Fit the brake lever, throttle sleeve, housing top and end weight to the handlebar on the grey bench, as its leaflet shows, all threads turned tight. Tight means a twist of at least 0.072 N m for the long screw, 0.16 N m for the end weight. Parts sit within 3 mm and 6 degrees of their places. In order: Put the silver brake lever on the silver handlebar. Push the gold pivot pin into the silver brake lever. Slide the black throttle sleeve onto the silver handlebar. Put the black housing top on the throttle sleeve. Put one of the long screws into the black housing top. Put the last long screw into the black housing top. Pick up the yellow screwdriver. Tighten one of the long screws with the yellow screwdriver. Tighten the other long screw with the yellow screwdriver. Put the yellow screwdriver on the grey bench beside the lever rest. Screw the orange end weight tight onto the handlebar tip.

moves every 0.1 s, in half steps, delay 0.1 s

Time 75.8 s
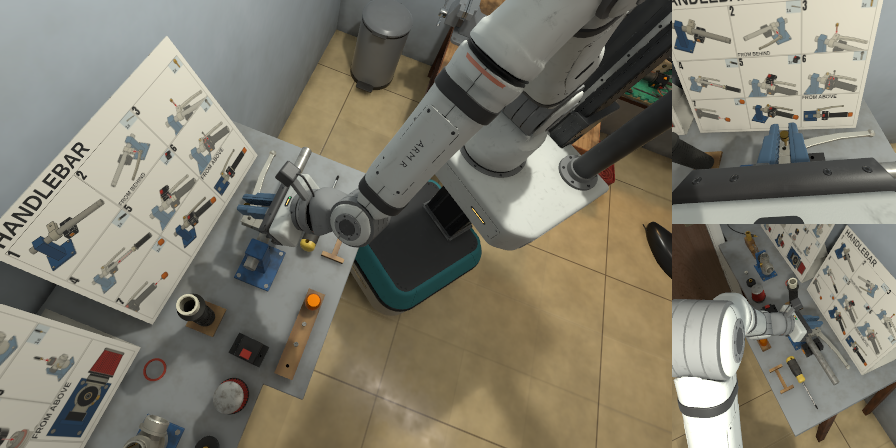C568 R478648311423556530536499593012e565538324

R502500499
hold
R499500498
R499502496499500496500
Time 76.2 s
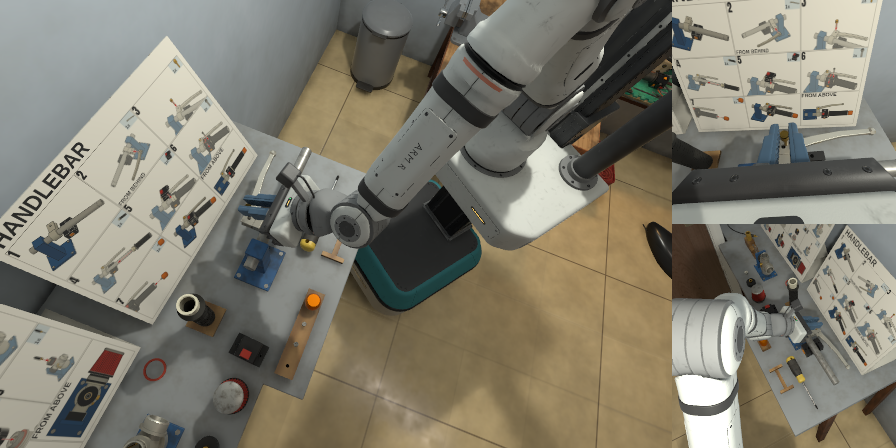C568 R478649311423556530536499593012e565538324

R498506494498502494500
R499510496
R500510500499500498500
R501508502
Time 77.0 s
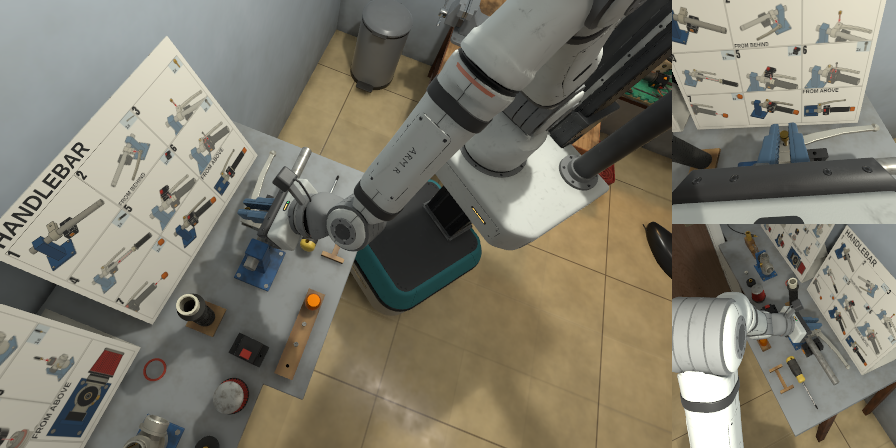C568 R478652310424558530537499593012e563540323

hold
hold
hold
hold
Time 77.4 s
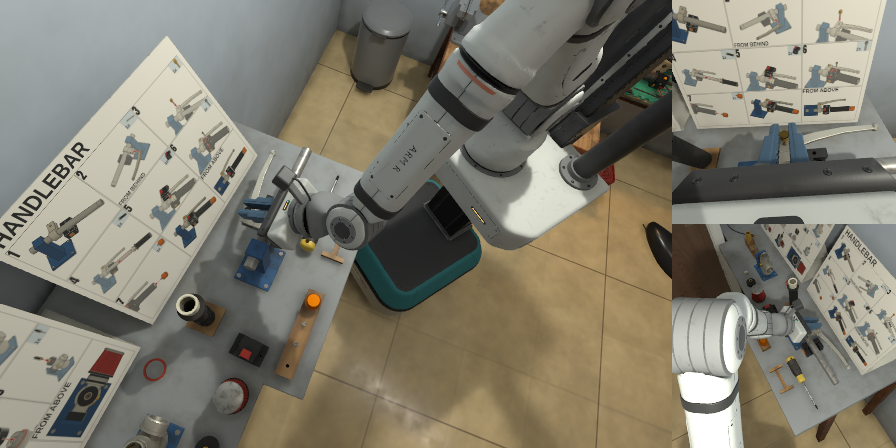C568 R478651310425559530537499593011e564539323

hold
R500492500
R500488500
hold
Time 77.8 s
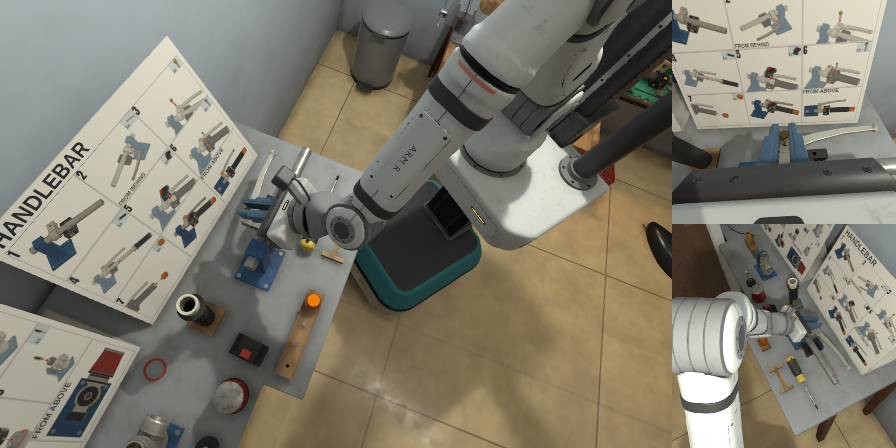C568 R478650311425559530537499593011e565539324

hold
R500498500
hold
hold
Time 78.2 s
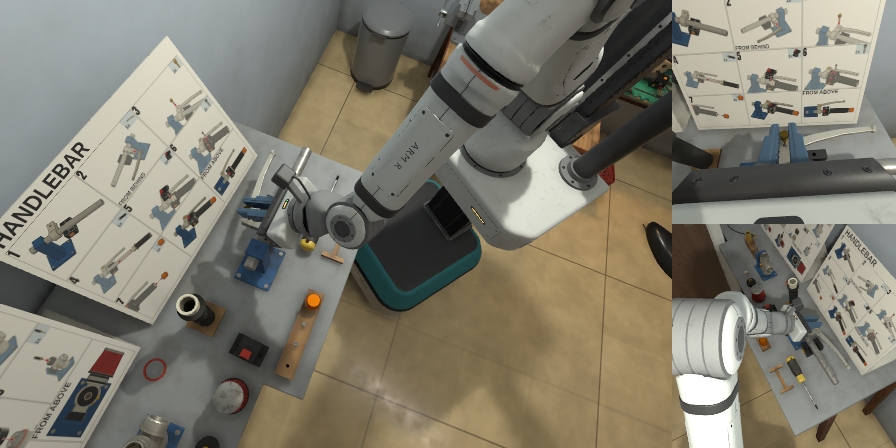C568 R478649311425559530537499593011e565538324

R500504500497502497500
R498508501496502495500
R498510501
R500510500499500498500
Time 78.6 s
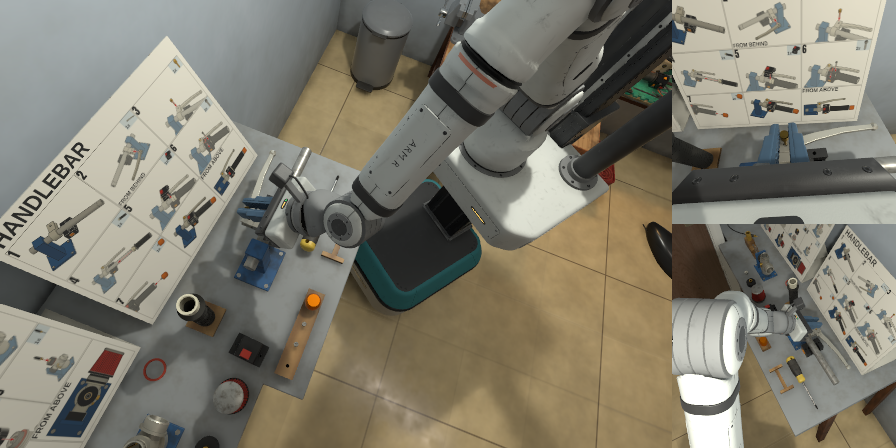C568 R478650311426561530538500593011e564539324

R500510500
R500510500
R500512500
R502512499
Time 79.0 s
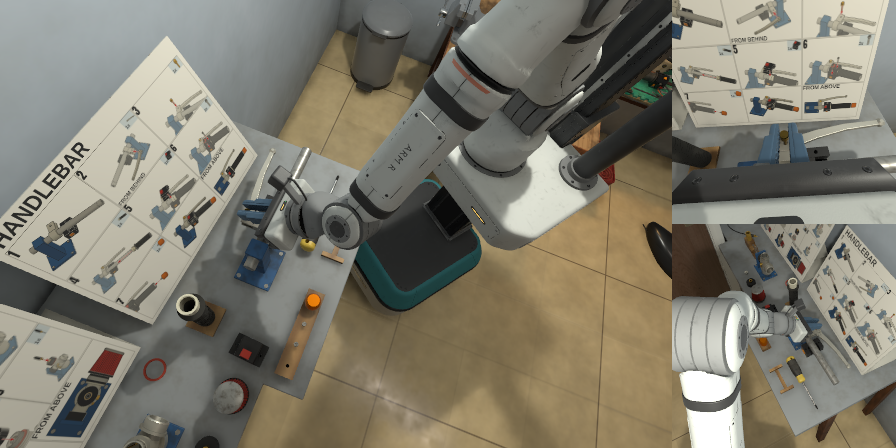C568 R478652310426561530538500593011e563540323

R500500500
hold
hold
hold
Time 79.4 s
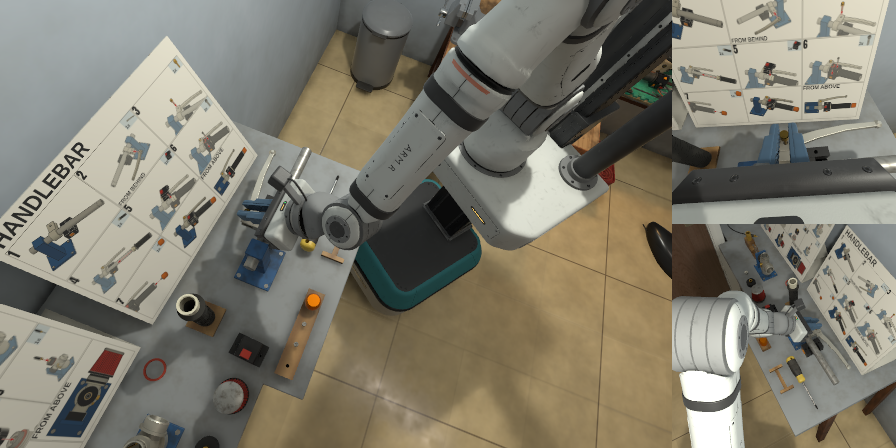C568 R478652310427561530538500593011e563540323

hold
hold
R501494502
R501486502
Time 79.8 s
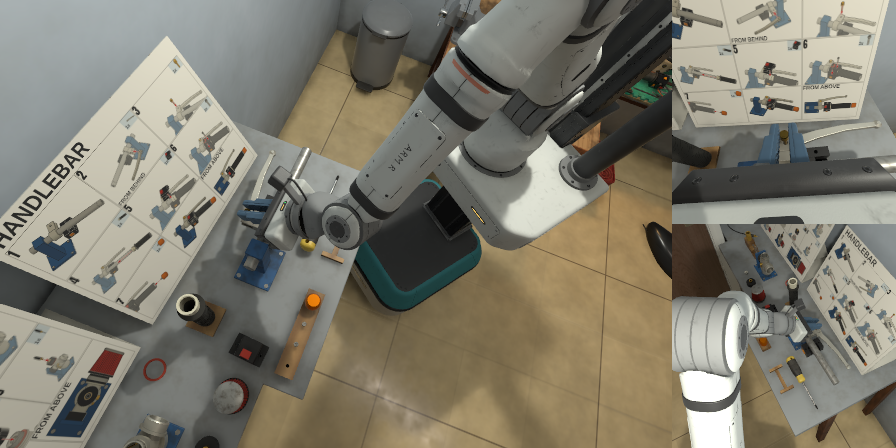C568 R478651310427561530538500593011e563539324

hold
hold
hold
R499480498
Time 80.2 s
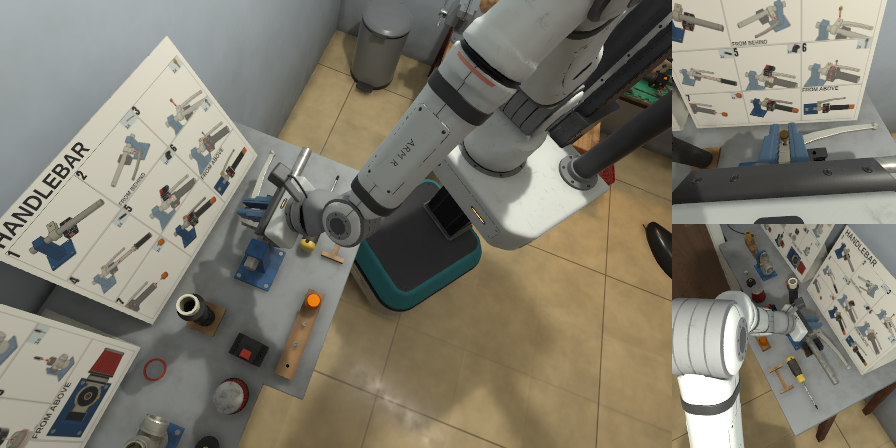C568 R478650311427561530538500593011e564539324

R501460498
R505452488500496500500
R509460473500492500500
R517480441500488500500
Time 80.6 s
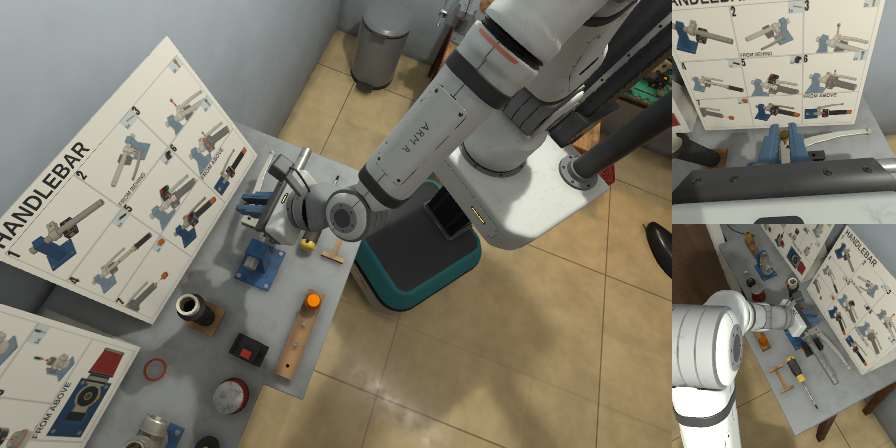C568 R479642308426561528535500594011e570535327

R526502414500482500500
R529520403498478501500
R531530402498476501500
R531534402498476501500
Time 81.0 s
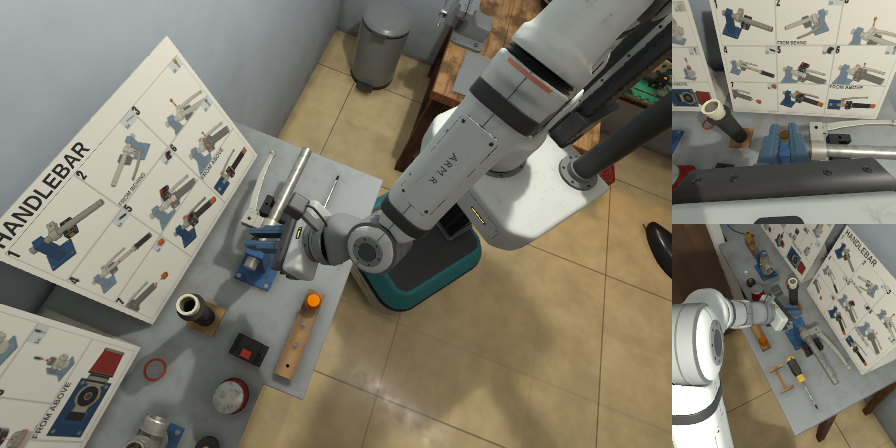C568 R485645288422561517521500598011e572537319

R531536402498478501500
R529540404498478501500
R529542404500476500500
R530546406498476501500
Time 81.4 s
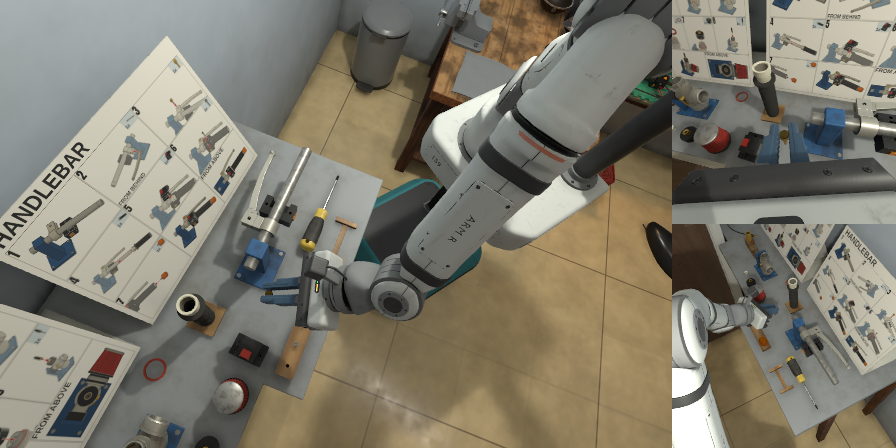C568 R491653267421561503505501600011e572543308

R528548409498478501500
R526552416498480501500
R524552425498480501500
R518548445500484500500
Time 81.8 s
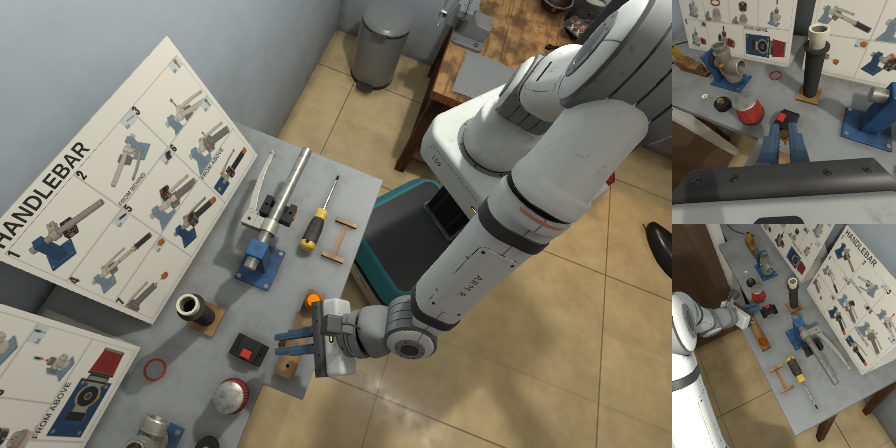C568 R497664249421560491489501599011e572552297

R512538468500490500500
R504522486
hold
hold
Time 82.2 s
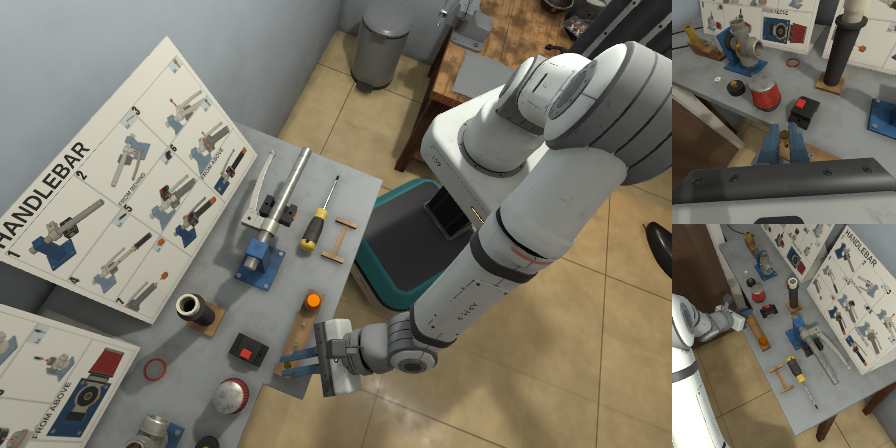C568 R498670244421560487485501599011e571556294

R501498502
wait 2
R500502500
R500506500501498498500
R500510500503498497500
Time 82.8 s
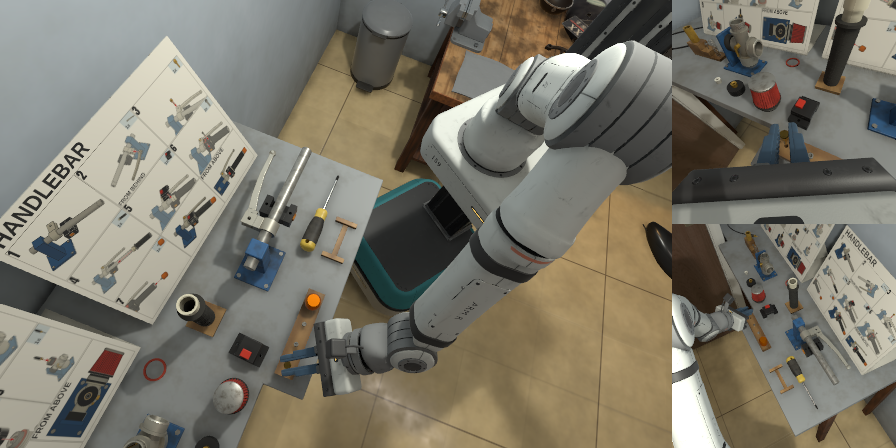C568 R498670245422561487484501599011e571556294

R500512500503500497500
R502510499
R502508499
R500506500
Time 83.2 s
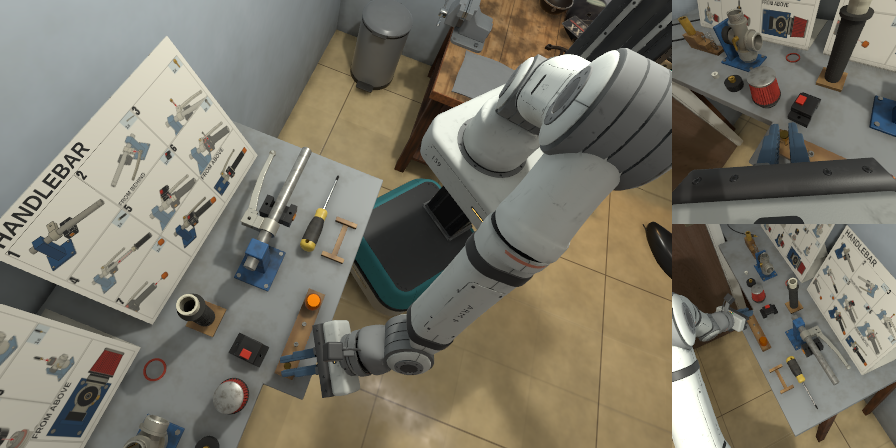C568 R499672244422562488485500599011e571557293

R500506500
R500506500
R501504502
R502504499
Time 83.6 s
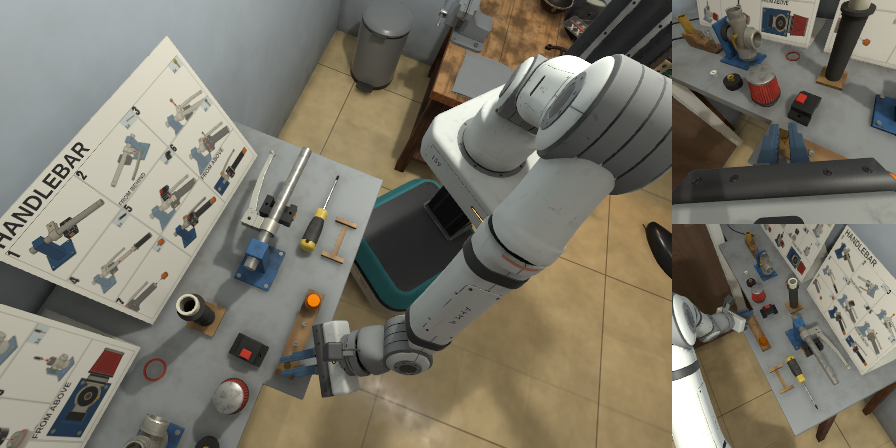C568 R498674244422562488484500599011e570558292

R502504499
hold
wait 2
R500500500500500500510
hold
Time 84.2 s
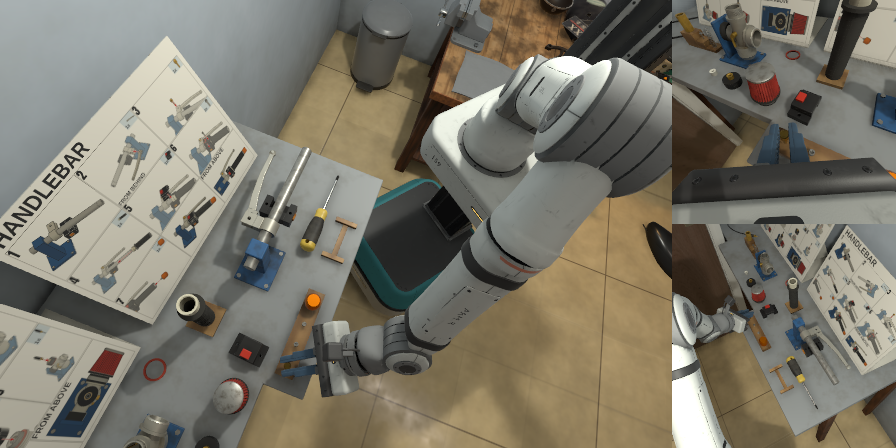C568 R498674244422562488485499599011e570559292

hold
hold
hold
hold
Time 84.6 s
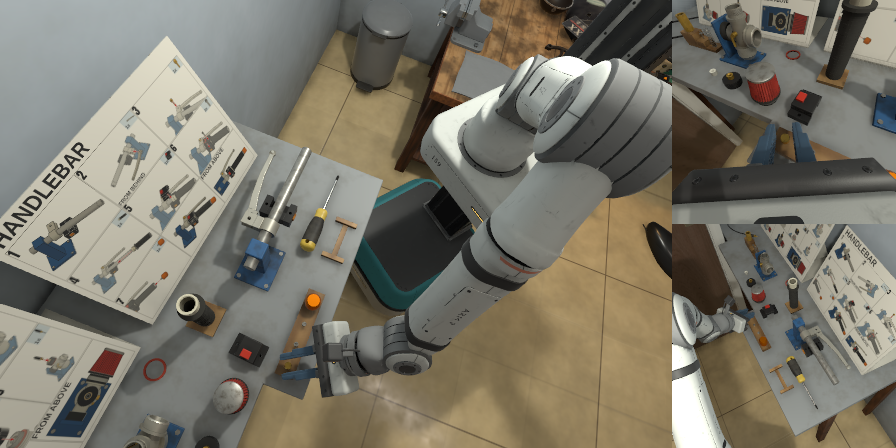C568 R498674244422562488485499599021e570559292

hold
hold
R511482501
R518466505
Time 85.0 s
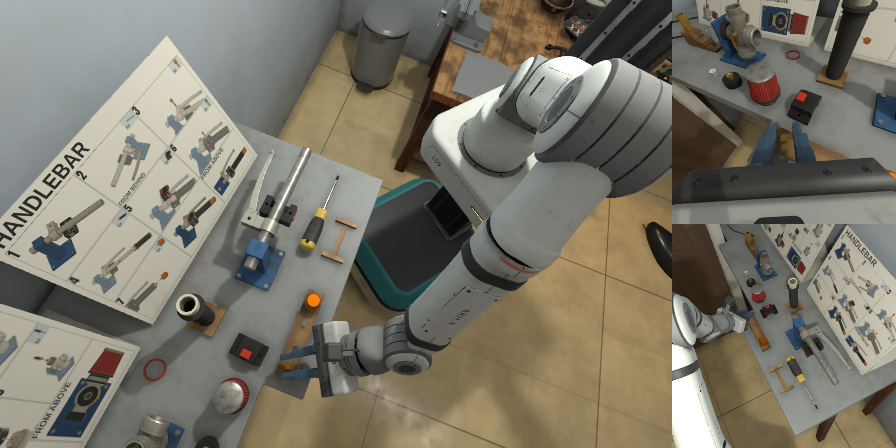C568 R499673244422562488485499599021e571558292

R519454515503494495500
R513454525507486490500
R505454548512478482500
R497454569514472477500
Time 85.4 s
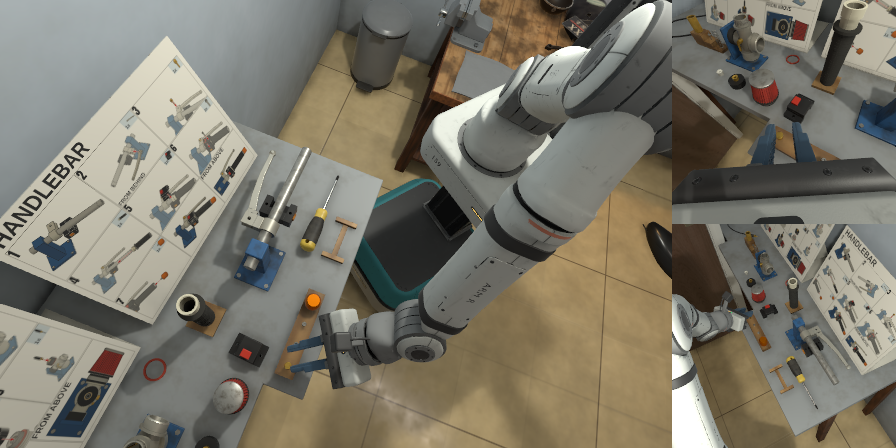C568 R502663250428568484475496597021e574547302

R490458582514466477500
R487464585512464478500
R485468585509464479500
R484472583505466482500
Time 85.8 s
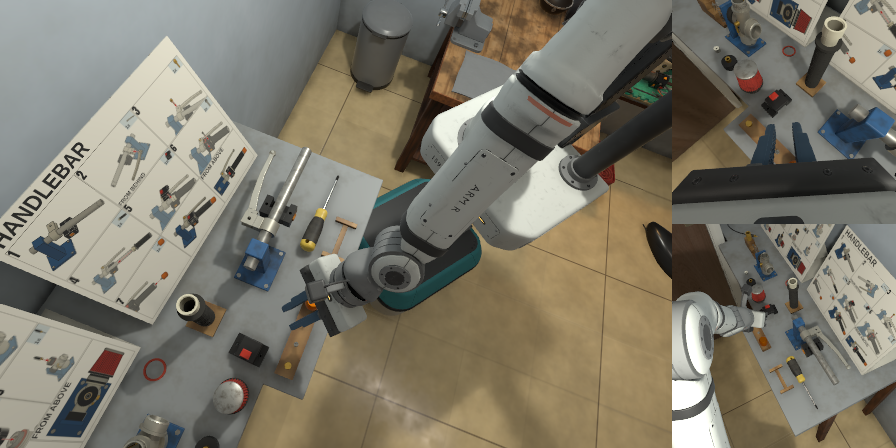C568 R499655268445580474450493586021e573535322

R487480572503470487500
R489486557502476491500
R489490549500480494500
R487490556496478495500
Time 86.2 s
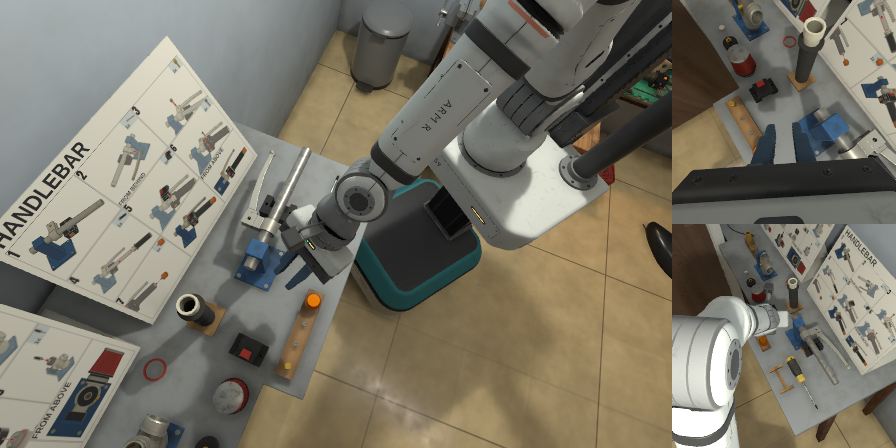C568 R496651283458584465432497573021e572531334

R484488569493472496500
R479488581491468496500
R478490585489466499500
R478492585486466502500
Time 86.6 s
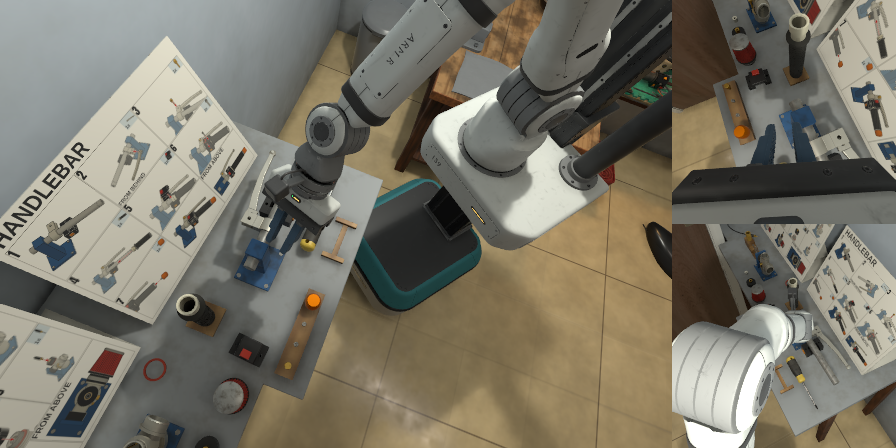C568 R492649298468582452419502558021e569530345

R476494584483468507500
R476498584480470510500
R475504582477470513500
R475510580475472515500
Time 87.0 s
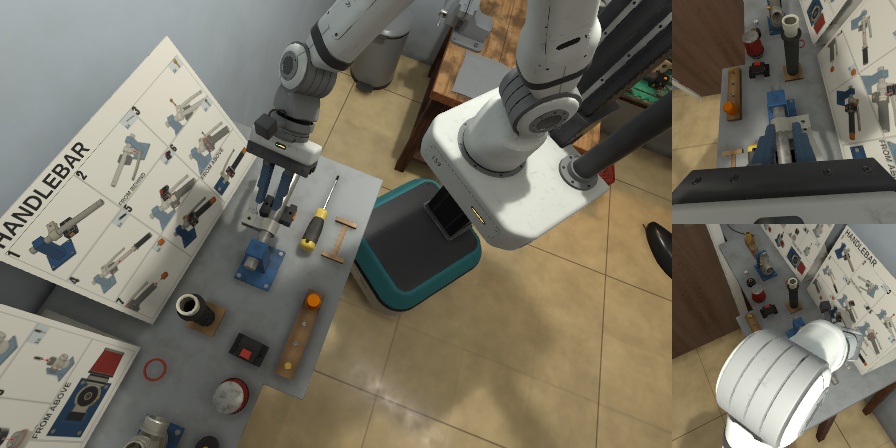C568 R488648317476571434407503537021e560534357

R476516575475476515500
R482522561477480515500
R490526538482484511500
R495522518489490505500
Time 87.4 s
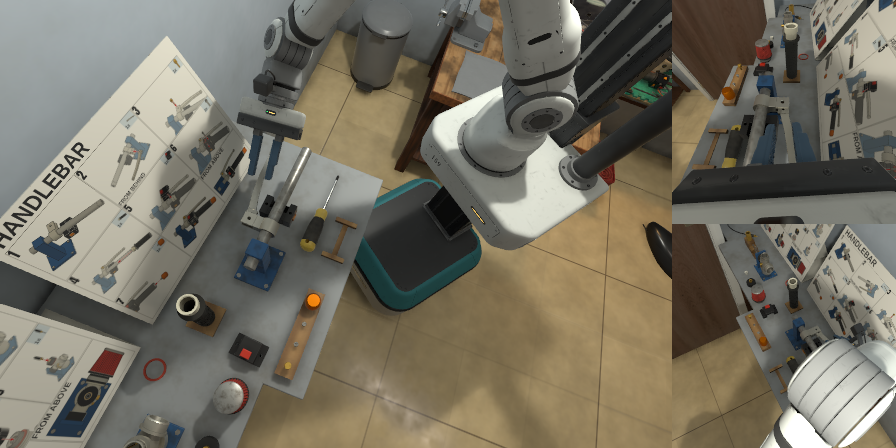C568 R484653330481556420402498521021e548543369

R497512505
hold
hold
R501514502
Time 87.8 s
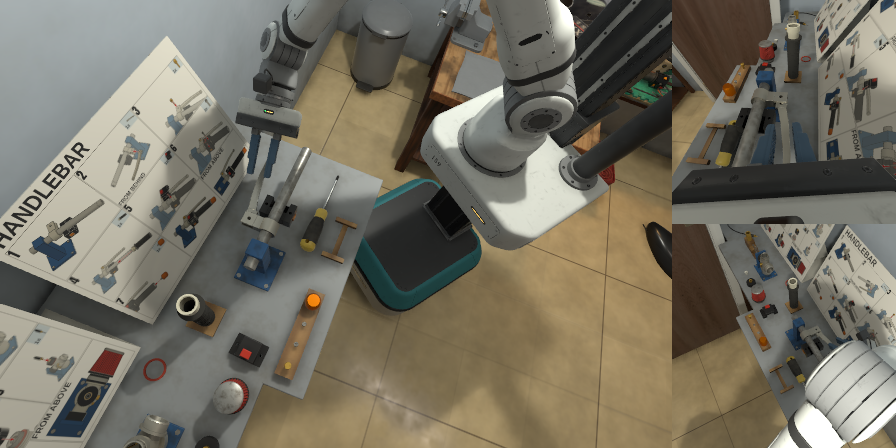C568 R483654331482556419402498520021e546545370

R501528502
R501532502500500500500
R501526502
R501518502
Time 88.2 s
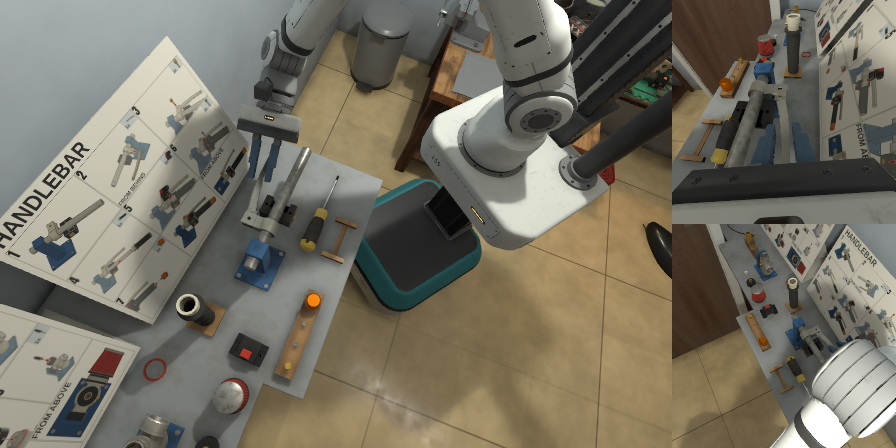C568 R483660331482556419402498520021e542548370

R500512500
R500506500
hold
R500500500500500500479
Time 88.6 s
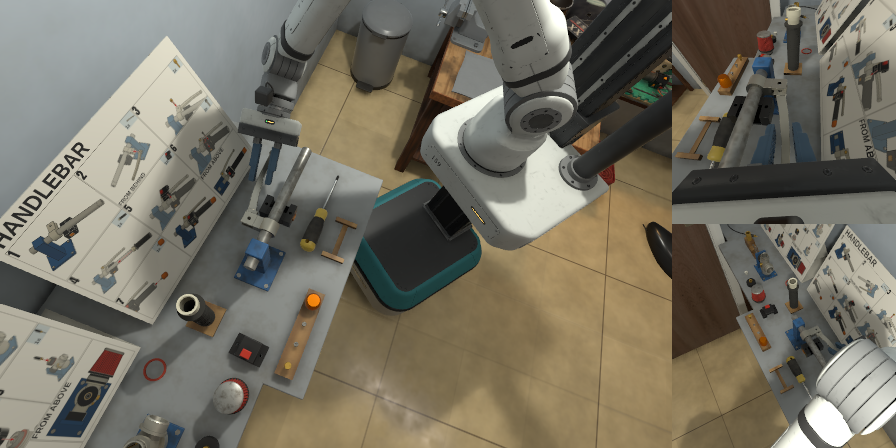C568 R483662331482556419402497520021e541550371

hold
hold
R500500500
hold
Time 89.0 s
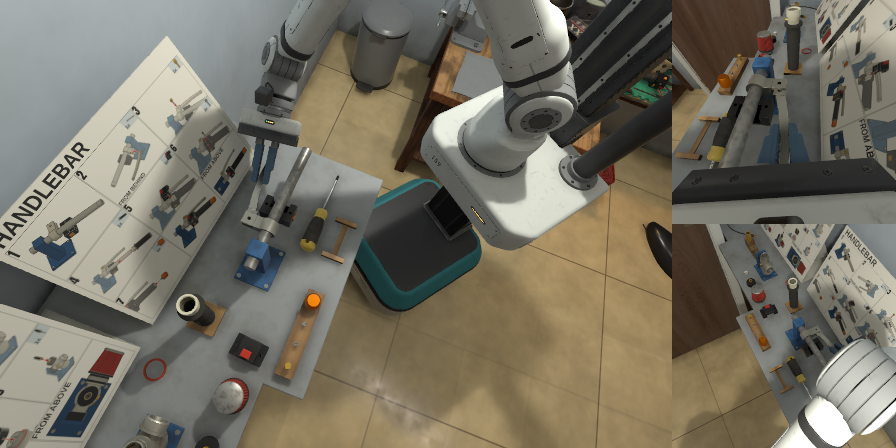C568 R483662331482556419402497520011e541550371

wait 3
R499500496502500499500
R498498492
R499498490504500499500
R499496488504500499500
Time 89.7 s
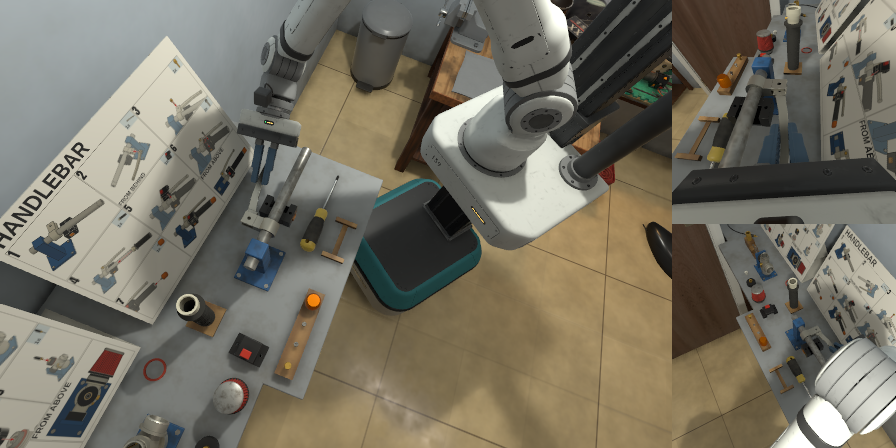C568 R483662330482557420402498520011e541549370

R498496486
R499498490502498499500
R498498494
hold
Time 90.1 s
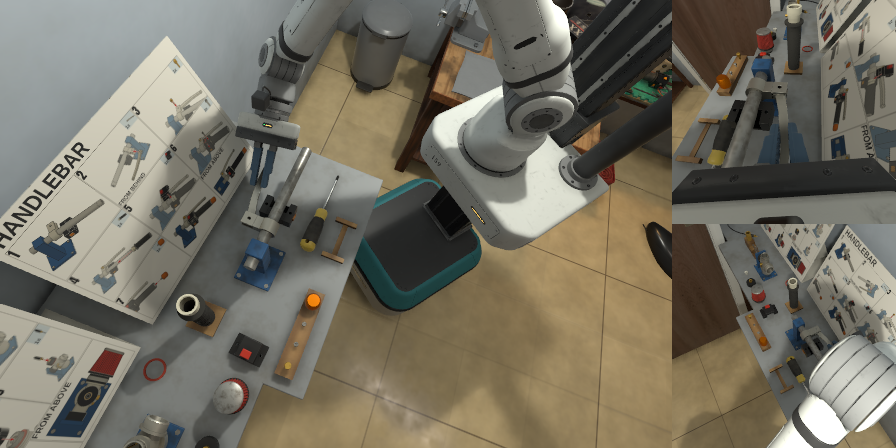C568 R483661328483559421402498520011e542548368

R499500496500500500500
hold
R501500502500500500512
hold
hold
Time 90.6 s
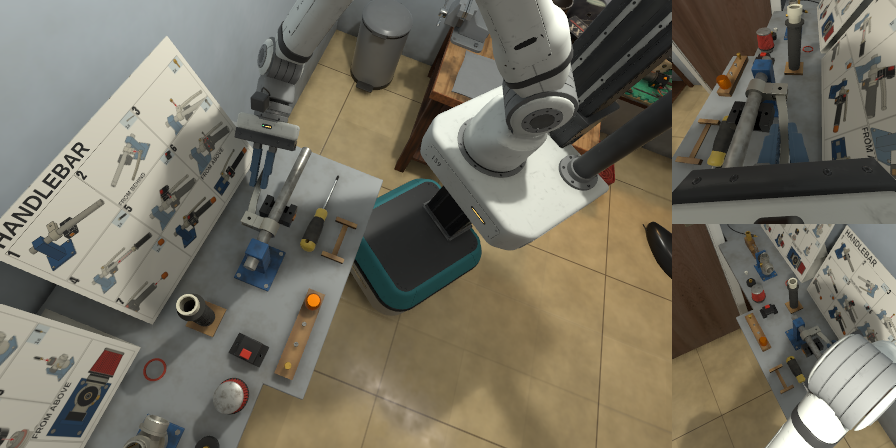C568 R483661328483559421402498519015e542548368

R500498500
hold
hold
hold
R500482500
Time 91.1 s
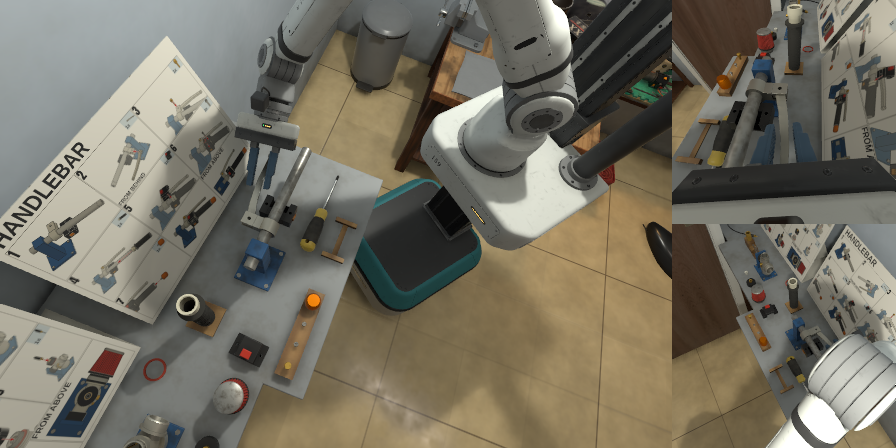C568 R483661328483559421402498519023e542548368

R501462498502502499506
R508454483509508495500
R514458467516514491500
R522468444525522487500
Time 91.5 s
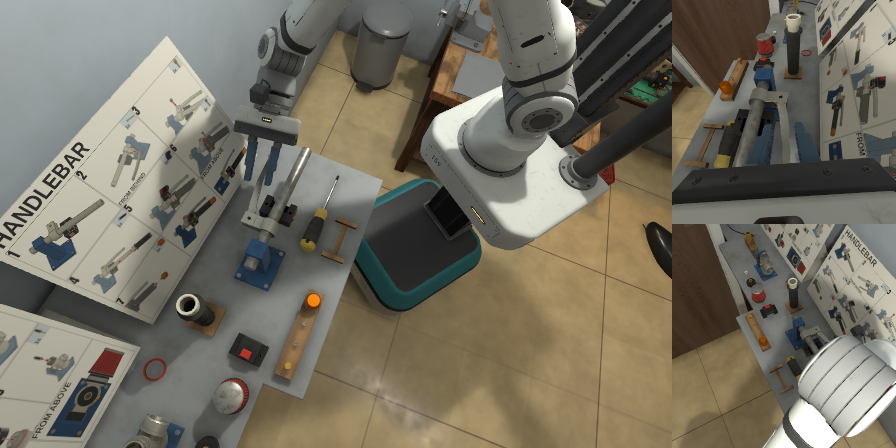C568 R484654326481563424403499523029e550540364

R529478425529530484500
R532486416529534486500
R532494416526536489500
R530500415521536494500
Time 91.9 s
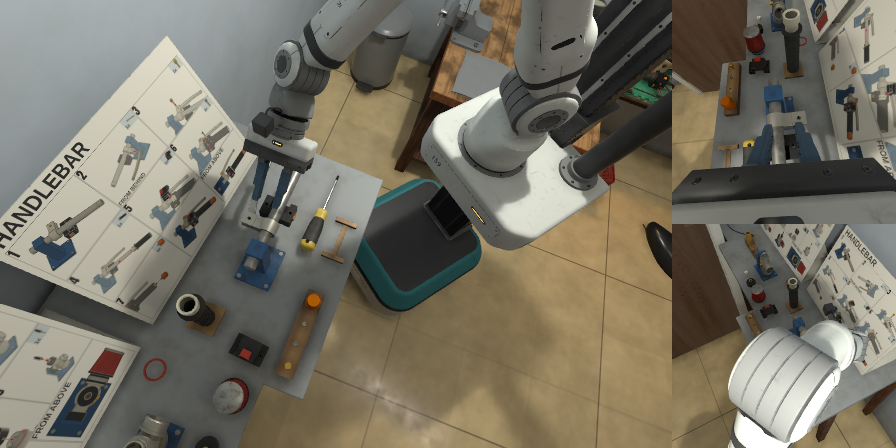C568 R489650310474578444411503545029e565532350

R530506415518536499500
R529508413515538502500
R527510413510538506500
R525514418507536509500
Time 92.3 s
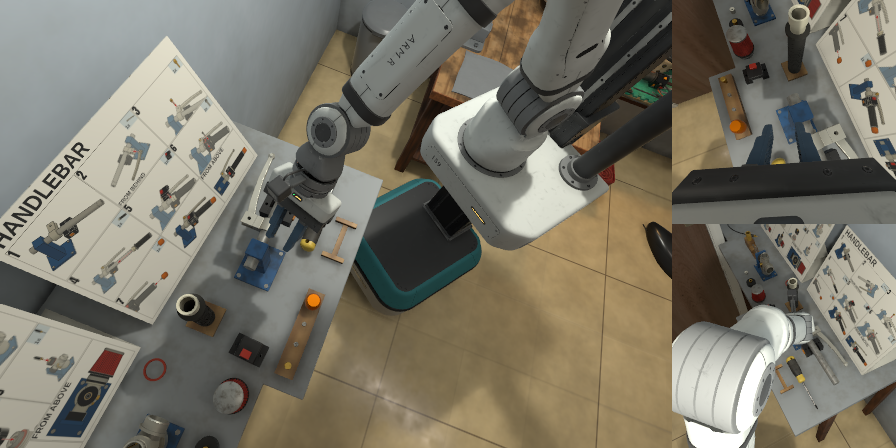C568 R496651291462584463426496567029e572530337

R523516421503536512500
R522518417499536517500
R523522411494536523500
R521528407488536524500
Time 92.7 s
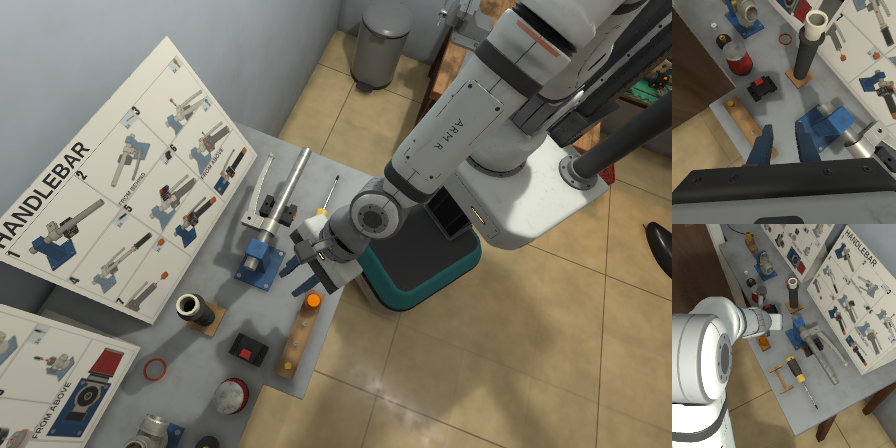C568 R501655273445580476448490585029e574535322

R520532407485536527500
R517538412481534528500
R512540418477532529500
R503538439480524524500
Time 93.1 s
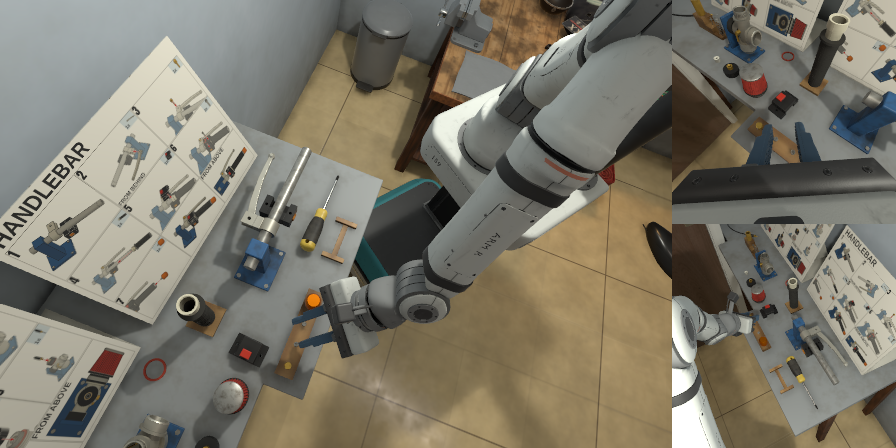C568 R505663253426565484474493596029e576547300

R497534461484516517500
R495522483490508509500
hold
hold
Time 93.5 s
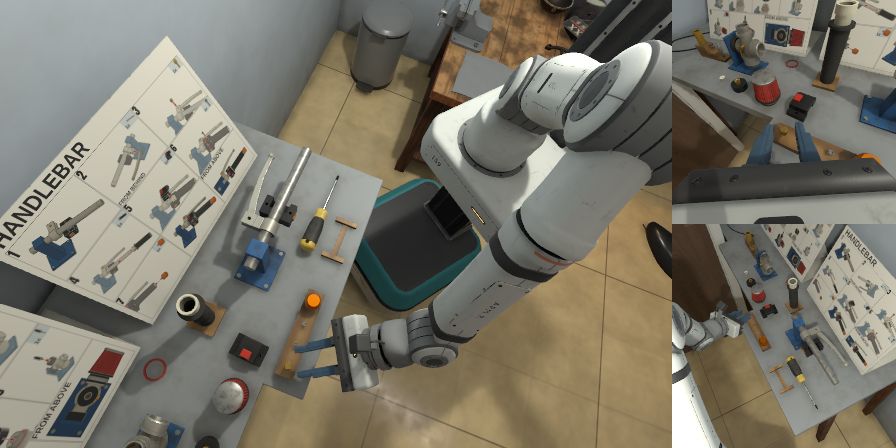C568 R505669246418555487485501599029e575555292

R501498502500500500500
R498500501
R491512498
R481524497
